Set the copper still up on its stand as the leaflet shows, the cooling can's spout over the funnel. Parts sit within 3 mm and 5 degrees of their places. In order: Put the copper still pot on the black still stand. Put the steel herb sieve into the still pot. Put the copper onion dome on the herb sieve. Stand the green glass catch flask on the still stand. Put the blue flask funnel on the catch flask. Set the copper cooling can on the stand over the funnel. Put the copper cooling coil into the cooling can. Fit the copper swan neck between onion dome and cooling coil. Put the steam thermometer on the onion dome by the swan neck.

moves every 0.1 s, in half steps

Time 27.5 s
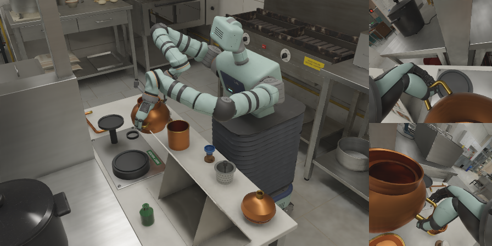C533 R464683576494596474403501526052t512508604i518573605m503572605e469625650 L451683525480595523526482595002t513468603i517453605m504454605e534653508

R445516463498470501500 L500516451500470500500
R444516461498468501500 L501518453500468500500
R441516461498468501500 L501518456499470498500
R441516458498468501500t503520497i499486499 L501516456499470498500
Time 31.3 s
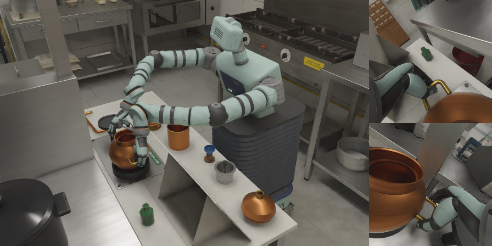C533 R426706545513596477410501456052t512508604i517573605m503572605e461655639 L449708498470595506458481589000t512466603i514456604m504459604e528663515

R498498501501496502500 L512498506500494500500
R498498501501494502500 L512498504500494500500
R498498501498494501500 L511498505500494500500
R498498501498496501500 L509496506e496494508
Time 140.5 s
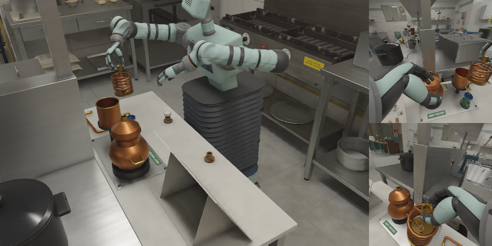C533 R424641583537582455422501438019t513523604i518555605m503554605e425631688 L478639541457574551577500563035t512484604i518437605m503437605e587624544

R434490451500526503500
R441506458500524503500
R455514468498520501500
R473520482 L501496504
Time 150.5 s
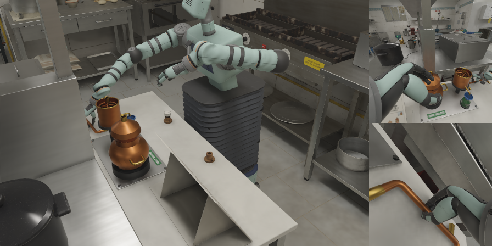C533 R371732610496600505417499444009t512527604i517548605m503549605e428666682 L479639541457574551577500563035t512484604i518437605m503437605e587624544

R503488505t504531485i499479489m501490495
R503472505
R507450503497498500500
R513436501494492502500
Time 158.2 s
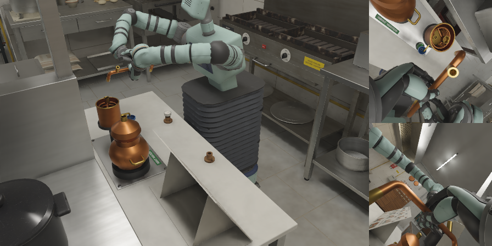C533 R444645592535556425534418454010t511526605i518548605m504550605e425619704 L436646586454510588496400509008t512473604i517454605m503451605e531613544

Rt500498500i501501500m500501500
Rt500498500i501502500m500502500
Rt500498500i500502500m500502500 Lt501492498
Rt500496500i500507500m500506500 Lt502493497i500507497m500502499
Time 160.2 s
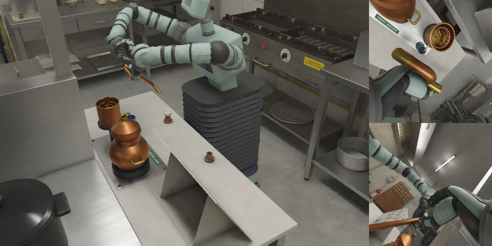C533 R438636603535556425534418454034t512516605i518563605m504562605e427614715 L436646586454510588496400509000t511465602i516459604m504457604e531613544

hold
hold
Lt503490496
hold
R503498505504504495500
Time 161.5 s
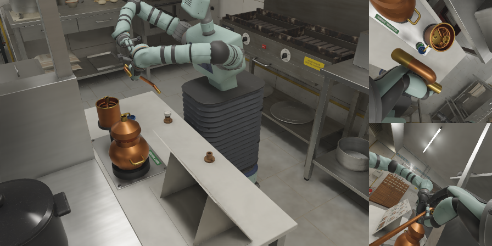C533 R440636606540562433500427432034t512516605i518563605m504563605e431608721 L436646586454510588496400509000t511465602i515459605m504457604e531613544

R509496509519520475500
R507496507517520476500
R507498507517520476500
R507498507517520476500
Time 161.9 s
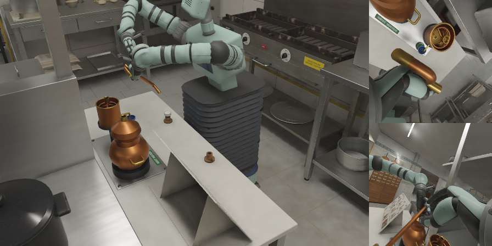C533 R441636608542564435475439424034t512516605i518563605m504563605e433606724 L436646586454510588496400509000t511465602i515459605m504457604e531613544

R507498507517520476500
R511500505517520476500e483540514
R511502505516522477500e468568513
R509502506516522477500
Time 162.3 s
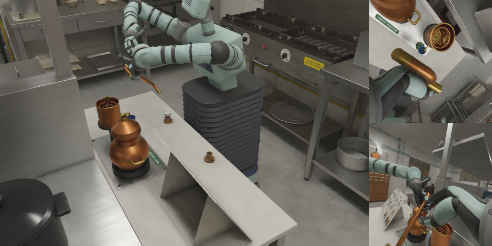C533 R443637609544564437453456423034t512516605i518563605m504563605e430613727 L436646586454510588496400509000t511465602i515459605m504457604e531613544

R505500504511526478500
R510500503511526478500
R510502500511526478500
R509502499512526479500
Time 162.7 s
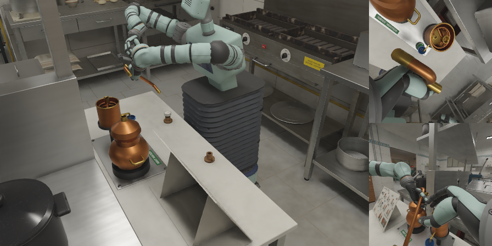C533 R444637609542562434432473431034t512516605i518563605m504563605e428616727 L436645586454510588496400509000t511465602i515459605m504457604e531613544

R509504499512526479500
R508504497509528479500
R508504497509528479500
R509504496509528481500
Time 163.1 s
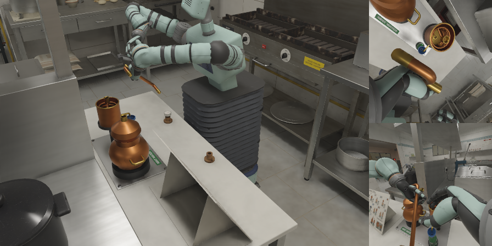C533 R445639608538561430416491446034t512516605i518563605m504563605e428615723 L436646586454510588496400509000t511465602i515459605m504457604e531613544

R508504494507530483500
R507504493507532483500
R509506491507532483500
R509508491506532484500
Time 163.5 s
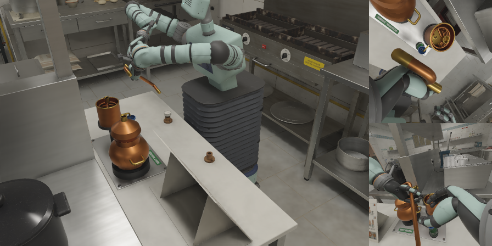C533 R446640606531560426407505464034t512516605i518563605m504563605e428611715 L436646586454510588496400509000t511465602i515459605m504457604e531613544

R509508491503532483500
R508506490501532484500
R508508490502532486500e512478455
R508508490501534487500e513480452
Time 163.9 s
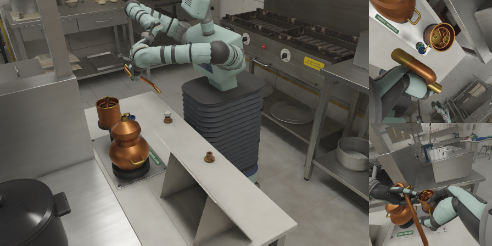C533 R447643603518558421402519491034t512516605i518563605m504563605e430607706 L436646586454510588496400509000t511465602i515459605m504457604e531613544

R508508490500534486500e512488450
R506508488498532487500
R506508488498532490500
R506506491498530490500
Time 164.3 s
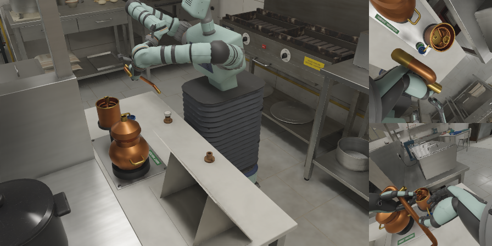C533 R447645600503556417406529516034t512516605i518563605m504563605e433604696 L436646586454510588496400509000t511465602i515459605m504457604e531613544

R507504493498526490500
R505502494497520492500
R505502497498514497500
R503500500499508498500
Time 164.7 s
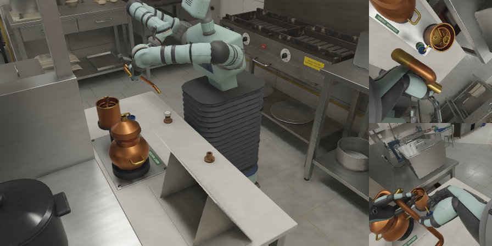C533 R448647598493555417411535530034t512516605i518563605m504563605e436603689 L436646585454510588496400509000t511465602i515459605m504457604e531613544

hold
hold
R501504492500500500500
R499514478
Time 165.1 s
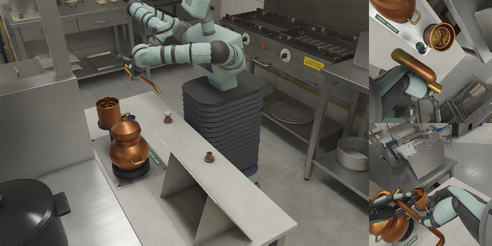C533 R448647597492555417412535531034t512516605i518563605m504563605e436604687 L436646586454510588496400509000t511465602i515459605m504457604e531613544

R499518471
R498520470
R498518472
R498514477
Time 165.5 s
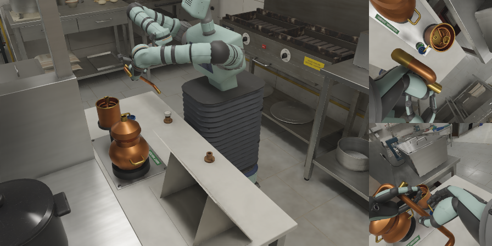C533 R447652590492555417412535531034t512516605i518563605m504563605e437607681 L436646585454510588496400509000t511465602i515459605m504457604e531613544

R500510483
R500506490
R500502497
hold
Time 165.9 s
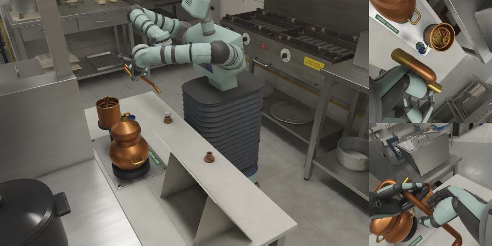C533 R447655587492555417412535531034t512516605i518563605m504563605e437608678 L436646585454510588496400509000t511465602i515459605m504457604e531613544

hold
hold
Rt500507500i500495500m500496500
hold
Rt500507500i500495500m500496500
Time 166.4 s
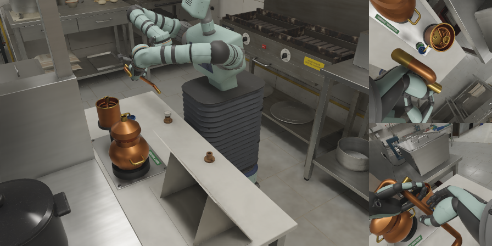C533 R447655587492555417412535531027t512520605i518559605m504560605e437609678 L436646585454510588496400509000t511465602i515459605m504457604e531613544

Rt500506500i500495500m499496501
Rt500505500i500495500m499496501
Rt500505500i500495500m500495500
Rt500506500i500494500m500494500
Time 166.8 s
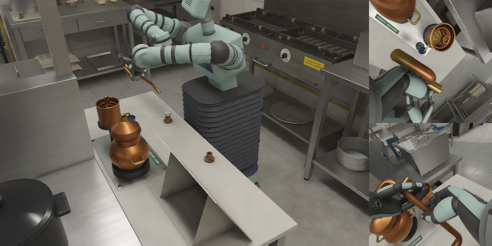C533 R447655587492555417412535531016t513526605i518554605m503555606e437609678 L436646585454510588496400509000t511465602i515459605m504457604e531613544

Rt500502500i500494500m500494500
Rt500500499i500494500m500494500
Rt500502499i500498499m500498499
Rt501511497i500496498m500499499
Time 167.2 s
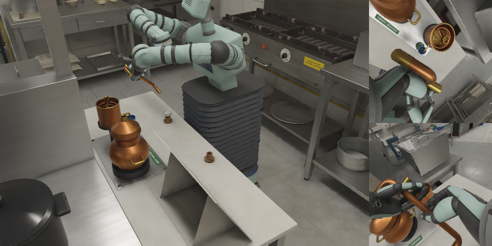C533 R447655587492555417412535531012t512525605i518550606m503550606e437609678 L436646585454510588496400509000t511465602i515459605m504457603e531613544

Rt502518495i499493497m500498498
Rt502521493i499489496m500495498
hold
hold
hold
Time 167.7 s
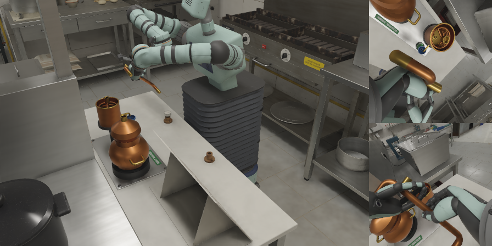C533 R447655587492555417412535531009t512529605i517550605m503551606e437609678 L436646585454510588496400509000t511465602i515459605m504457603e531613544

Lt503494498i502507497m500499500
L502494503t502511503i502492502m499485503
Lt502530503i501469502m499468503
Lt501535502i501461501m500466501
Lt500528500
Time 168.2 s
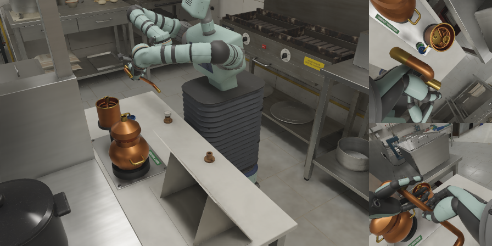C533 R447655587492555417412535531009t512529605i517551606m503551606e437609678 L436645585454510588496400509041t512487606i517435608m503431607e531613544

Li501484498m500488499
Lm500496499
hold
hold
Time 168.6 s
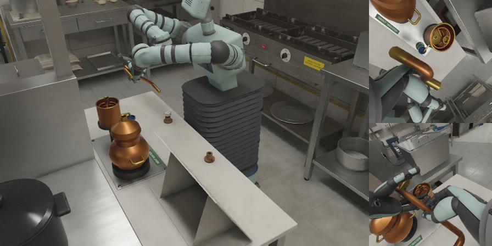C533 R447655587492555417412535531009t512529605i517551606m503551606e437609678 L436645585454510588496400509069t512502605i518419606m503420605e531613544

hold
L503496505
hold
L505496504
hold
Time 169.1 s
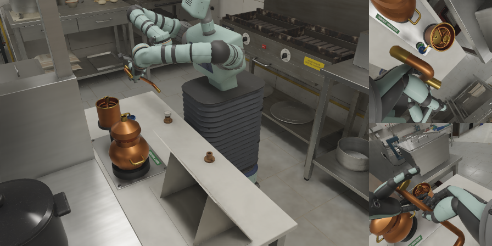C533 R447655587492555417412535531009t512529605i517551606m503551606e437609678 L437645586454510588496400509070t512502605i518419606m503420605e531613544

hold
Rt502517494i500488495m501494497
L501496502
L503496500
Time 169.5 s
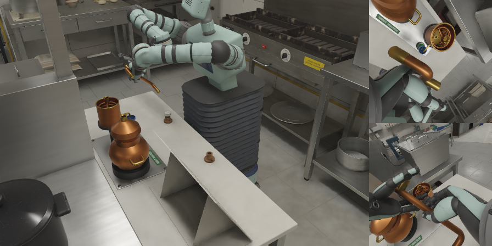C533 R447655587492555417412535531009t512529605i518550605m504551605e437609678 L437645585454510588496400509070t512502605i518419606m503420605e531613544

hold
L503498500
L504498499
L504496499
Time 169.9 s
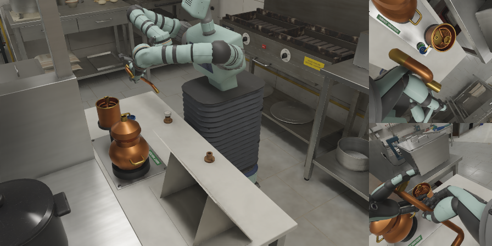C533 R447655587492555417412535531009t512529605i519550605m504551605e437609678 L437645585454510588496400509070t512502605i518419606m503420605e532613543

L503496498
Rt504518494 L505496497
L507496495
L508498494
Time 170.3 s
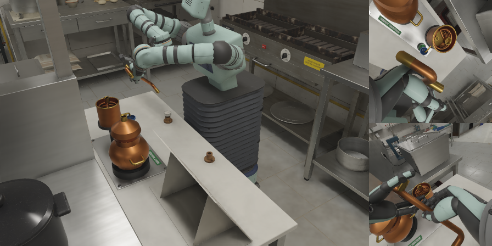C533 R447655587492555417412535531009t512529605i519550605m504551605e437609678 L438645583454510588496400509070t512502605i518419606m503420605e533613543

L507498493
L509496491
L512496489
L516496484
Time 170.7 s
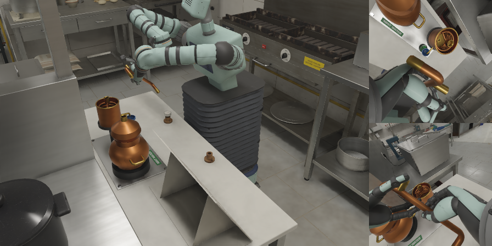C533 R447655587492555417412535531009t512529605i519550605m504551605e437609678 L440645580454510588496400509070t512502605i518419606m503420605e535613542

L520494476
L526492467e518498497
L532490458
L539488451
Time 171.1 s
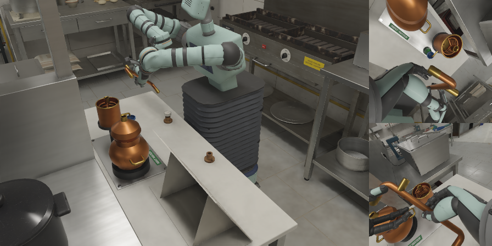C533 R447655587492555417412535531009t512529605i519550605m504551605e437609678 L446644571454510588496400509070t512502605i518419606m503420605e540614541

L546486441495502503500
L552486432487506506500
L550486438481510511500
L541486454474512516500
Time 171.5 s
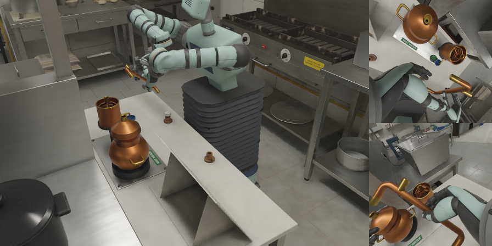C533 R447655587492555417412535531009t512529605i519550605m504551605e437609678 L457642557457516589503402519070t512502605i518419606m503420605e550615539

L531488471472512520500
L525492483471512521500
L521492488469514519500e521494502
L519492489471514518500e520492503
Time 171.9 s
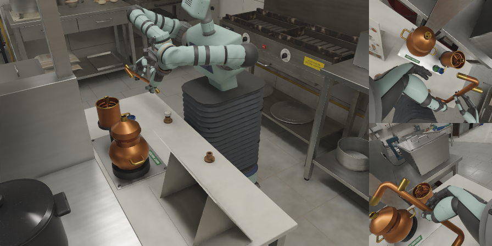C533 R447654587492555417412535531009t512529605i519550605m504551605e437609678 L462641552463530588521410539070t512502605i518419606m503420605e557614539

L519492492471512518500
Rt505518493i498489496 L519492492472512520500
L518490490471514521500
L518492490469514519500
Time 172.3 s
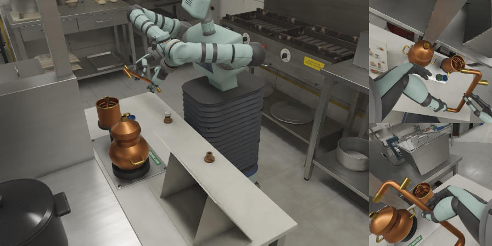C533 R447655587492555417412535531009t513529605i517551605m504551605e437609678 L466641549465542584536423553070t512502605i518419606m503420605e563615540

L520492491471512518500
L520492491472512520500
Rt501517494i500487496 L519492492472514520500
L519492492472514520500
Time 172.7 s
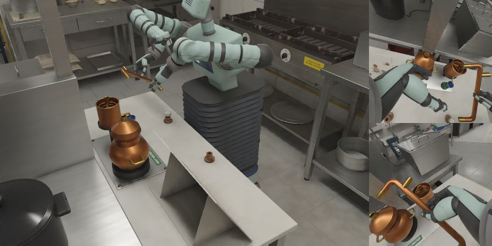C533 R447655587492555417412535531009t514529605i517551606m504550605e437609678 L471640546466556576553445564070t512502605i518419606m503420605e570617540

L521492492472512520500
L521492492471512518500
L519494492471512518500
L519494492472512520500
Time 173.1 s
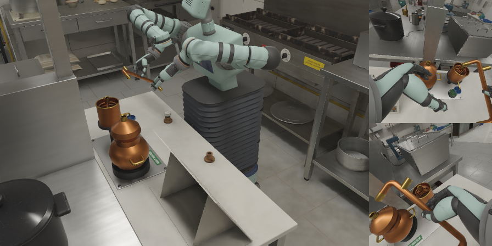C533 R447655587492555417412535531009t514529605i517551606m504550605e437609678 L475640543463566565566469569070t512502605i518419606m503420605e578619541

L519492492474512518500
L518492495475512517500
L517494496479510515500
L514494495482508513500
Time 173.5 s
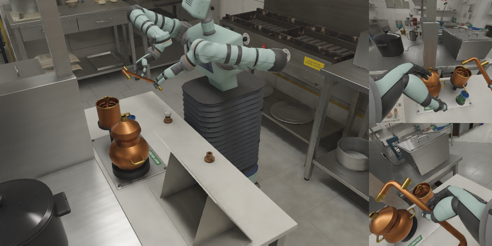C533 R447655587492555417412535531009t514529605i517551606m504550605e437609678 L478639541460572556574490566070t512502605i518419606m503420605e585622543

Rt500517494i500487495 L512496496485508510500
L509496499487506506500
L506496501491504504500
L504496502
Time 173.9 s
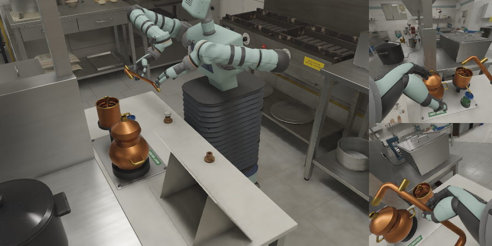C533 R447655587492555417412535531009t512529605i518550606m504551605e437609678 L480639540458575551577499564070t512502605i518419606m503420605e588624544

hold
hold
B500501499
B497506494
B493517485
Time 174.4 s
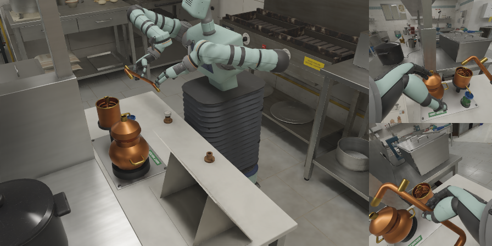C533 R447655587492555417412535532009t512529605i518550606m504551605e438609678 L479639540459575552577499563070t512502605i518419606m503420605e588624543

B488529475
R511494495500502500500 B484539466
Rt503518493m500495498 B481548458
L505498497501500502500 B479554453
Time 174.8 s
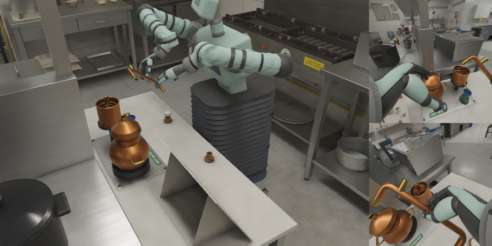C533 R453654587483554418416536541009t512529605i518550606m504551605e453608678 L481639536464575556583499555070t512502605i518419606m503420605e589624529

B478557449
B478558449
B479555452
B480550456
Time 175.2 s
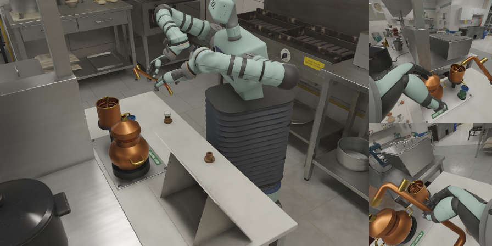C533 R461655584471555422423536554009t512529605i518550606m503551605e475609674 L481639530473574561591499542070t512502605i518419606m503420605e586624507

B483542462
B487533471
B491521482
B496509492
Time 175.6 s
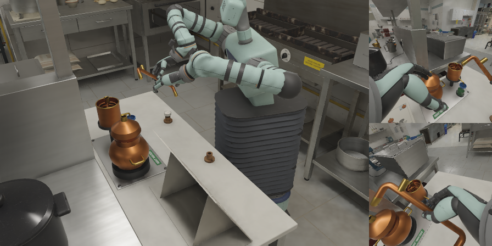C533 R466655582463555425429535560009t512529605i518550606m503551605e488609672 L481639526478574563594499533070t512502605i518419606m503420605e583624494

hold
hold
hold
hold
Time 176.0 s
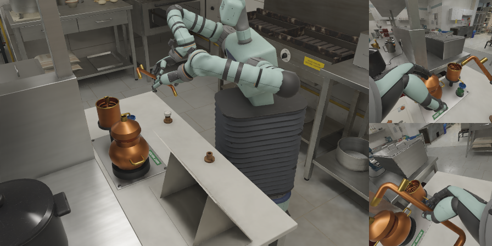C533 R465655583463555425429536561009t512529605i518550606m503551605e488609671 L480639527479575563594499533070t512502605i518419606m503420605e583624493

R500496493502496503500
R491494494506494508500t504516495i499489496
R483494493510490510500t504515495m500496498
R479492488511486512500t504514496i500490497m500496499
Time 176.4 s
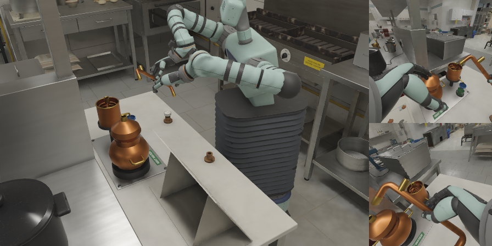C533 R464654580464556426424529559009t513528605i517550606m503551605e489608670 L480639526478574563594499533070t512502605i518419606m503420605e583624493

R476492483513484515500t503514496
R472490478515482518500t502513496i500491497m500497499
R469488473517480520500
R466488473516478523500 L502496503
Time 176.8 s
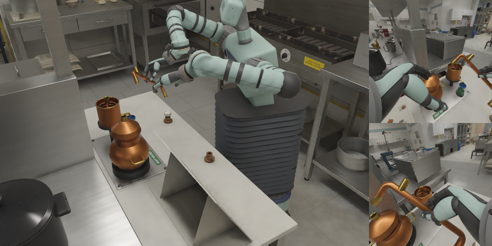C533 R457653575467561428414513550010t513528605i518550606m503551605e489608666 L480639526478574563594499533070t512502605i518419606m503420605e583624493

R467488474517478525500
R466488475519478523500
R466488473518476522500
R466488473518476522500
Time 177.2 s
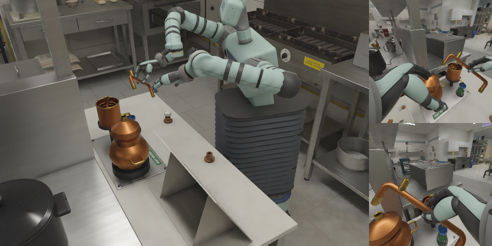C533 R449652569469566431407491534010t513528605i518550606m503551605e490610663 L480639527478575563594499533070t512502605i518419606m503420605e583624493

R466488475519478523500
R464488474519478523500
R466488473518478522500
R466490473518476522500
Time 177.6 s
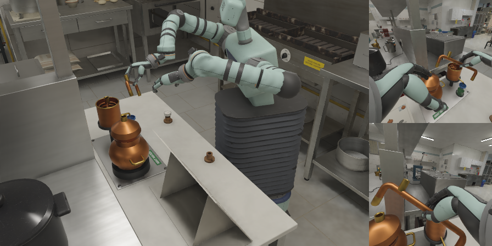C533 R441651562469570436405472515010t513528605i518550606m503551605e490612658 L480639527478575563594499533070t512502605i518419606m503420605e583624493

R467490474516476523500
R467490474516478523500t502512496
R466488473519478523500
R467488474519478523500
